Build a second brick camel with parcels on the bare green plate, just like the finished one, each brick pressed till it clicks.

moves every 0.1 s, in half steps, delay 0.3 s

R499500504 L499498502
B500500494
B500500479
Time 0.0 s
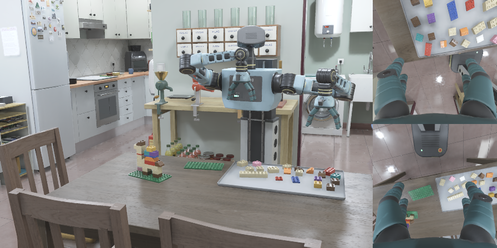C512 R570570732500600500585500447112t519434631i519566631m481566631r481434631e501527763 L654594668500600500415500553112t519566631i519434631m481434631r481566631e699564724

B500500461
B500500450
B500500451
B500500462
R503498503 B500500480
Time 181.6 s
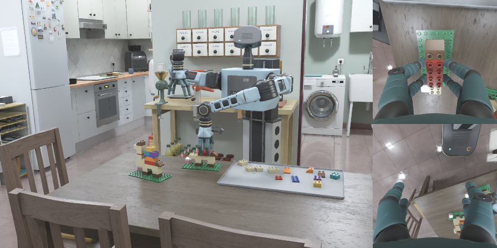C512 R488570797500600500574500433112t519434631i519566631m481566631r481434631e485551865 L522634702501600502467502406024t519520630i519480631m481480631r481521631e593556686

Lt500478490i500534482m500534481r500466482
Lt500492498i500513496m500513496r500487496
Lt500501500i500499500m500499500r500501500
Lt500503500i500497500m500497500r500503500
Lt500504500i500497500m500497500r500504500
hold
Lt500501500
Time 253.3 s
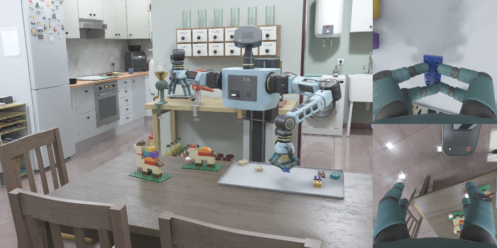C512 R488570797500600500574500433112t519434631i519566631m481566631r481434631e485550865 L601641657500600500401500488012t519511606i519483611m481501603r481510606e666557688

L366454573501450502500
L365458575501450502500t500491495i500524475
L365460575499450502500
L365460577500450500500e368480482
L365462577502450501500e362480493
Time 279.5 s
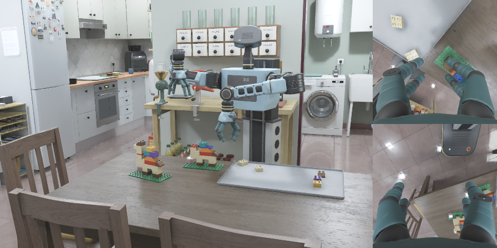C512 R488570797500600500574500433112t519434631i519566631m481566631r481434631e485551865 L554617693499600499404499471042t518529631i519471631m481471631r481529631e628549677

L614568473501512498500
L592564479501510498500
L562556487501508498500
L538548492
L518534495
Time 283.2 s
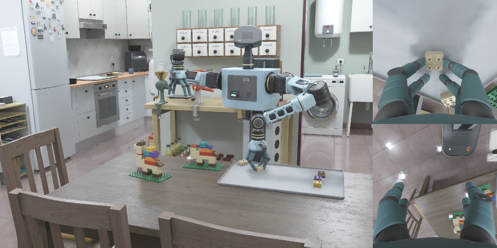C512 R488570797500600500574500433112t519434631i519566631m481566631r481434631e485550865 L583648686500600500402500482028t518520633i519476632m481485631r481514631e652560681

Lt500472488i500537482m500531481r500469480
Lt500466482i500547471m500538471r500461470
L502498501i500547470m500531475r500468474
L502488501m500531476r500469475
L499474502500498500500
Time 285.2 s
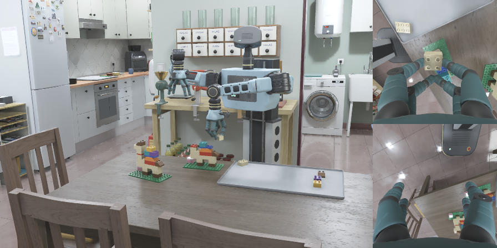C512 R488570797500600500574500433112t519434631i519566631m481566631r481434631e485551865 L527610702501600500435501424024t518517631i519477631m481494627r481504627e601546683

L407536527499458504500
L444550515499472504500
L474552505
L494542498
L501530498
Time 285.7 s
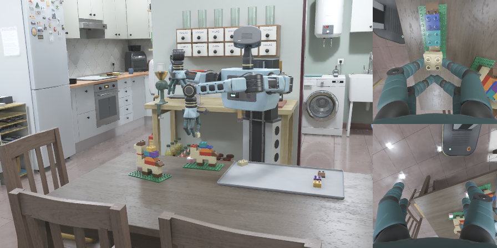C512 R488570797500600500574500433112t519434631i519566631m481566631r481434631e485551864 L503613710501600501463501407024t518517631i519477631m481494627r481504627e578550699

hold
L502506499
hold
hold
hold
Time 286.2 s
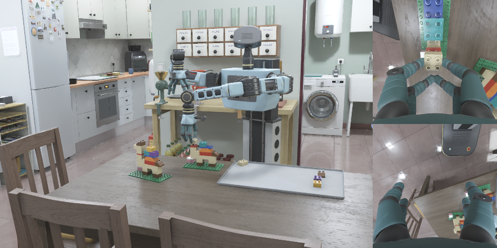C512 R488570797500600500574500433112t519434631i519566631m481566631r481434631e485551865 L501619710500600500464500407024t518517631i519477631m481494627r481504627e577553700

hold
L504498499
hold
L504498499
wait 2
L506502500502498499500
L511506499505496497500
L511508499
L507508498
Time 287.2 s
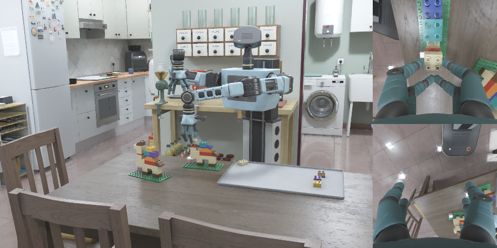C512 R488570797500600500574500433112t519434631i519566631m481566631r481434631e485551865 L502619710500600501465501406024t518517631i519477631m481494627r481504627e577553699

L504506499
L504504501
L504502501
hold
L504500501t500470484i500547470
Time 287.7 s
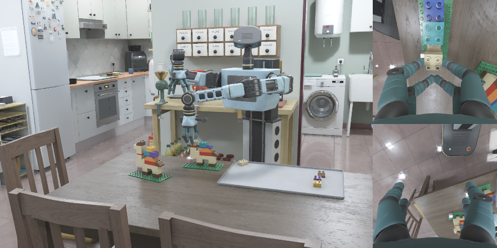C512 R488570797500600500574500433112t519434631i519566631m481566631r481434631e485551865 L503621709501600502466503406024t518517631i519477631m481494627r481504627e578554699

L503500503
L501500502
L500500500
L501500498
L501500496500500500500
L503500497
L504502499
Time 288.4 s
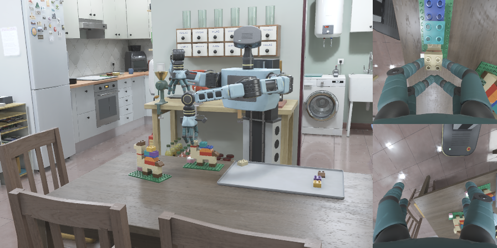C512 R488570797500600500574500433112t519434631i519566631m481566631r481434631e485551865 L502621710501600502466503406024t518517631i519477631m481494627r481504627e577555699

L504506501
L504510501
L504514501
L504518501
L504516501
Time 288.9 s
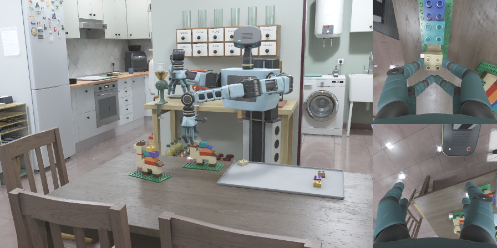C512 R488570797500600500574500433112t519434631i519566631m481566631r481434631e485551865 L502621709502600502466503406024t518517631i519477631m481494627r481504627e577555699

L504516501
hold
Lt501468482i500546471
L504506501
L504500501
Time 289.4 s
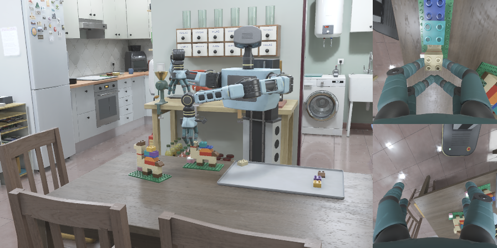C512 R488570798500600500574500433112t519434631i519566631m481566631r481434631e485551864 L502622709502600502466503406024t518517631i519477631m481494627r481504627e577555700

L504498499
hold
hold
hold
hold
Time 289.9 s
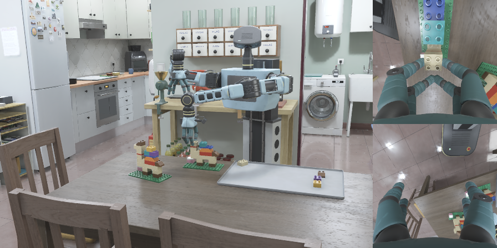C512 R488570797500600500574500433112t519434631i519566631m481566631r481434631e485551864 L502622709502600502466503406024t519517630i519477631m481494627r481504627e577555699

Lt500483493i500527490m500517490r500483490
Lt499500500i500501500m500499500r500499500
Lt500502500i500498500m500498500r500502500
Lt500504500i500496500m500496500r500504500
Lt500510500i500490499m500486501r500517501
Lt500513500i500488499m500482502r500520502
Lt500508501i500493500m500483503r500519503
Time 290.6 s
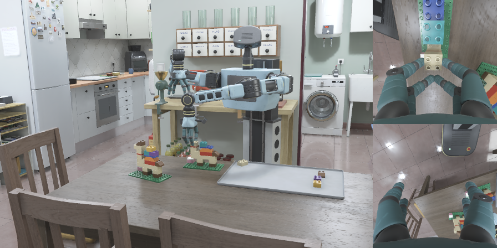C512 R488570797500600500574500433112t519434631i519566631m481566631r481434631e485551865 L503622709502600502466503406029t519520631i519474631m481492628r481506628e577555699

Lt500503500i500501500m500488502r500512502
Li500505500r500507501
hold
Lm500498500
hold
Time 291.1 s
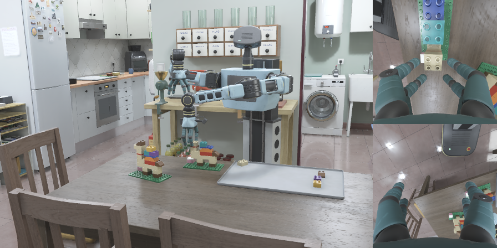C512 R488570797500600500574500433112t519434631i519566631m481566631r481434631e485551865 L503622709502600502466503406049t519531631i519465631m481474630r481526630e577555699

Lr500501500
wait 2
L504486501
L504472499
L516454496500506500500
L533444489500516500500
L574448470500530500500
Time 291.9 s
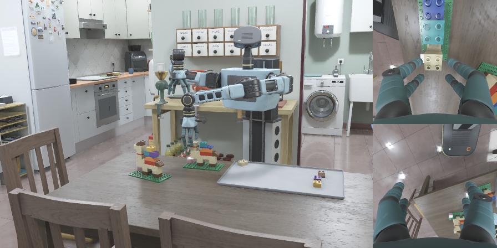C512 R488570797500600500574500433112t519434631i519566631m481566631r481434631e485551865 L503622709502600502466503406044t519530631i519469631m481470631r481530631e577555699

L612460452500544500500
L641478440500550500500e626474419
L653492435500550500500e641484427
L655502435501548498500e647492441
L655510435501546498500e649500456
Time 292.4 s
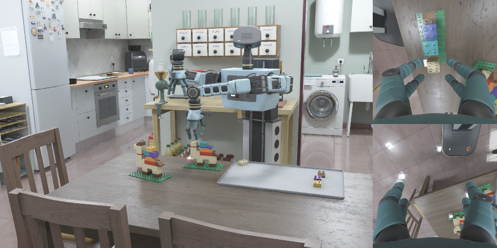C512 R488570797500600500574500433112t519434631i519566631m481566631r481434631e485551865 L512612705501600502452502412044t519530631i519469631m481470631r481530631e587549691

L655514435501544498500
L655518435501542498500
L655522435501542498500
L655524435501542498500
L652526437499542498500
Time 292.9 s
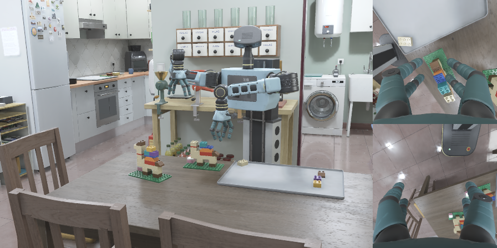C512 R488570797500600500574500433112t519434631i519566631m481566631r481434631e485551865 L547612689500600501423501436044t519530631i519469631m481470631r481530631e626548677

L652528437499542498500
L652530437499542498500
L652532437501540498500
L652532437501540498500
L652534437501542498500
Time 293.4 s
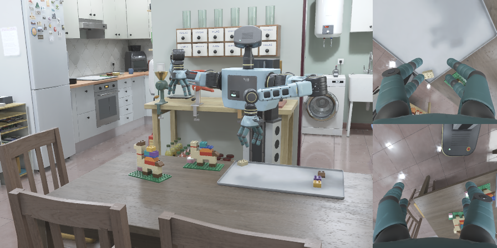C512 R488570797500600500574500433112t519434631i519566631m481566631r481434631e485551865 L579617675500600500407500463044t519530631i519469631m481470631r481530631e658553683

L652536437498544499500
L652538437498544499500
L652540437498546499500e554516564
L648542437499546498500e542514554
L633542446499546498500
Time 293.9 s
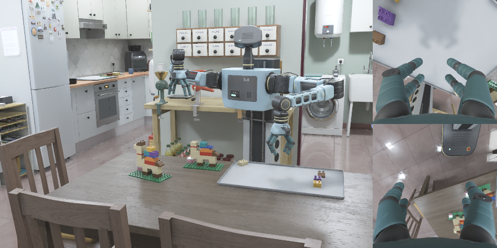C512 R488570797500600500574500433112t519434631i519566631m481566631r481434631e485551865 L611625660500600500400500493044t519530631i519469631m481470631r481530631e678557698

L611542456500542500500
L580540469500532500500
L552536480498522499500
L526528491
L511520497499506498500
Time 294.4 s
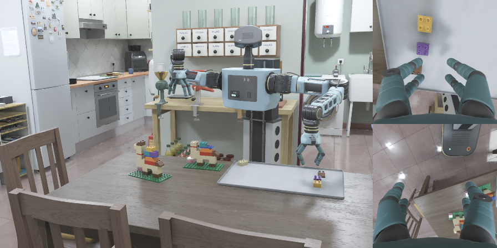C512 R488570797500600500574500433112t519434631i519566631m481566631r481434631e485551865 L637633649500600500403499523044t519530631i519469631m481470631r481530631e684559706

L504512501
hold
hold
hold
hold
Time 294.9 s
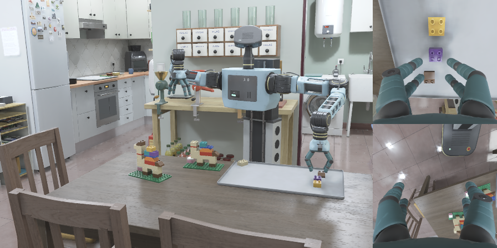C512 R488570797500600500574500433112t519434631i519566631m481566631r481434631e485551865 L643639646500600500405500533044t519530631i519469631m481470631r481530631e684559706

hold
L499498502
L497498503
hold
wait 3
L501512502
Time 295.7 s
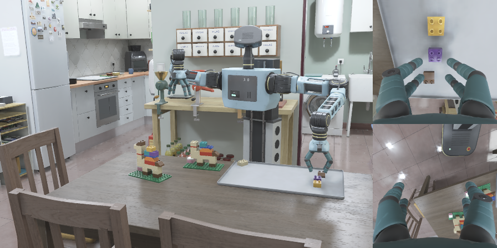C512 R488570797500600500574500433112t519434631i519566631m481566631r481434631e485551865 L643639646500600500405500533044t519530631i519469631m481470631r481530631e684559705

L499528502
L499538502
L501540502
L502534501
L502524501
hold
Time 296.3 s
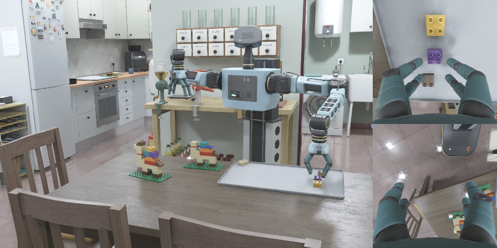C512 R488570797500600500574500433112t519434631i519566631m481566631r481434631e485551865 L642644646500600500405500533044t519530631i519469631m481470631r481530631e683559703

hold
L499500502
hold
hold
Lt500488500i500512500m500512500r500489500
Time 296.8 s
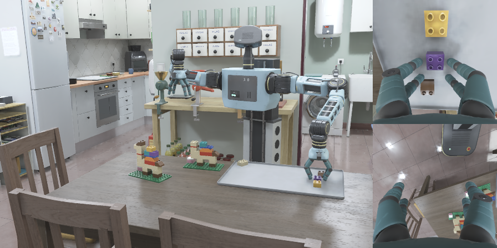C512 R488570797500600500574500433112t519434631i519566631m481566631r481434631e485551865 L643648646500600500405500533044t519530631i519469631m481470631r481530631e682559702

hold
Lt500488500i500512500m500512500r500489500
Li500505500m500512500r500489500
Lt500494498i500510497m500507498r500493498
Lt500483493i500528488m500522489r500478490
Lt500473485i500542475m500533477r500467478
Lt500470483i500545471m500532476r500468476
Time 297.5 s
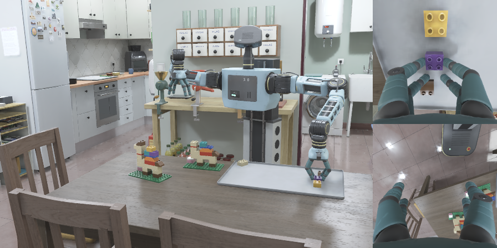C512 R488570797500600500574500433112t519434631i519566631m481566631r481434631e485551865 L643648646500600500405500533028t519520632i519476632m481485631r481516631e682559702

L501492502t500469484i500547470m500527480r500472480
L501480502t500470485
L490468505500506500500
L473462515500518500500
L441454529500532500500
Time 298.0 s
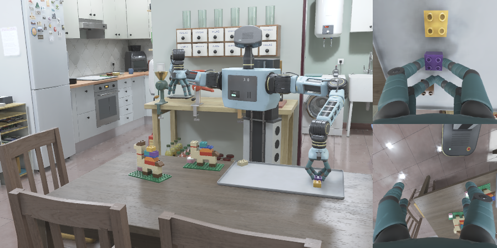C512 R488570797500600500574500433112t519434631i519566631m481566631r481434631e485551865 L643648646500600500405500533024t519518630i519478631m481496625r481505626e682559702

L407448546500546500500
L380444558500554500500
L368446565500556500500
L363448568502554501500
L361452567502554501500
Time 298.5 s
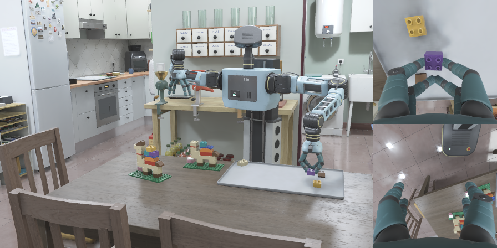C512 R488570797500600500574500433112t519434631i519566631m481566631r481434631e485551865 L631638651500600500414500551024t519518630i519478631m481496625r481505626e682558702

L361454567501552502500
Re501500498 L361456567501552502500e419484434
L359456569501550502500
L359456569500550500500
L359458569500550500500
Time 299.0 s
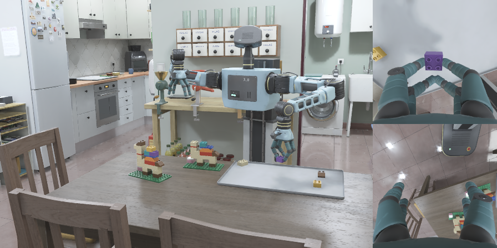C512 R488570797500600500574500433112t519434631i519566631m481566631r481434631e485551865 L605629664501600500438501578024t519518630i519478631m481496625r481505626e674557694

L359460569500550500500
L359462569501550502500e361470461
L358464571501552502500
L356466570501554502500
L356468570501556502500
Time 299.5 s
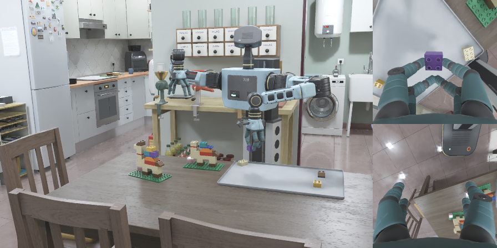C512 R488570797500600500574500433112t519434631i519566631m481566631r481434631e485551865 L572619680501600499474501597024t519518630i519478631m481496625r481505626e644551679

L366474567501556502500
L383482557501552502500
L412492545501544502500
L439500530501534502500
L465508519499522502500
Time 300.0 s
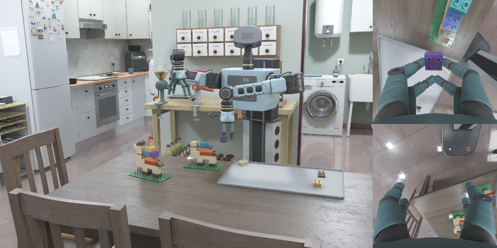C512 R488570797500600500574500433112t519434631i519566631m481566631r481434631e485551865 L542612695501600500515500599024t519518630i519478631m481496625r481505626e614547679

L485514508499512502500
L497512503t500471485i500547468
L500508500
hold
hold
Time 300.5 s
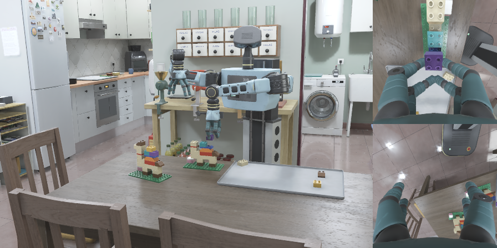C512 R488570797500600500574500433112t519434631i519566631m481566631r481434631e485551865 L531613700501600500534500594024t519518630i519478631m481496625r481505626e605548681

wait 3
L504498499
L507500498
hold
L504500499
hold
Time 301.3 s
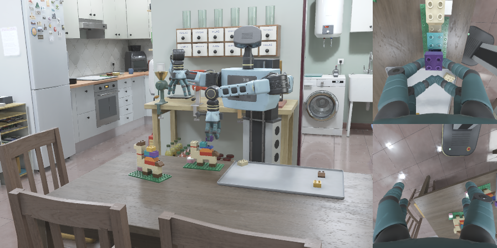C512 R488570797500600500574500433112t519434631i519566631m481566631r481434631e485551865 L531614700500600500534500594024t519518630i519478631m481496625r481505626e605549681

hold
L503508503496500501500e498494501
L505518506493500502500
L503526505
L501526504
L499522502t500471486
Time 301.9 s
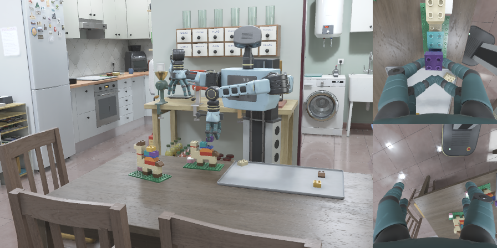C512 R488570797500600500574500433112t519434631i519566631m481566631r481434631e485551865 L532615700500600499534501594024t519518630i519478631m481496625r481505626e605548681

L499514502
L499508502
L501506502
L502506501
L502508501
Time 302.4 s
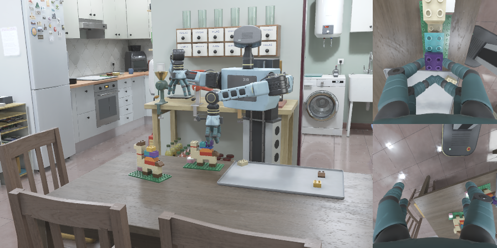C512 R488570797500600500574500433112t519434631i519566631m481566631r481434631e485551865 L531620701499600497534503594024t519518630i519478631m481496625r481505626e604550681

L502510501
L502512501
L502514499
L502516499498500499500
L502514499
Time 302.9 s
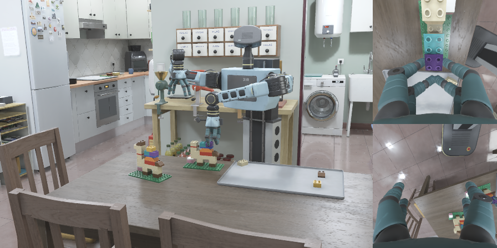C512 R488570797500600500574500433112t519434631i519566631m481566631r481434631e485550865 L531621701499600497534503594024t519518630i519478631m481496625r481505626e604551681

L502514501
hold
hold
L502506499
L502498499t500470484i500546470
hold
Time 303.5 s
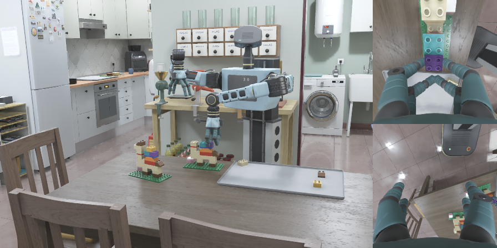C512 R488570797500600500574500433112t519434631i519566631m481566631r481434631e485550865 L531622701498600496534504594024t519518630i519478631m481496625r481505626e603551681

L502498501
L504498501
hold
hold
hold
Lt500484493i500527489m500515491r500485491
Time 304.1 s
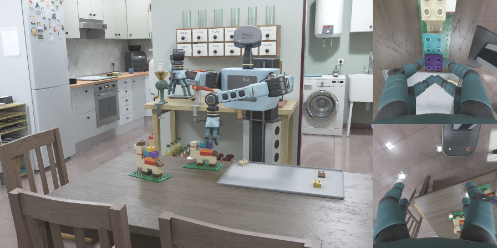C512 R488570797500600500574500433112t519434631i519566631m481566631r481434631e485551865 L531622701499600496534504594024t519518630i519478631m481496625r481505626e603551681

Lt499500500i500499500m500501500r500501500
Lt500502500i500498500m500498500r500502500
Lt500504500i500496500m500496500r500504500
Lt500510500i500491499m500484502r500514502
Lt500512500i500490499m500481503r500517503
Lt500507501i500495500m500482504r500517504
Lt500502501i500501500m500488503r500512503
Li500503500m500493502
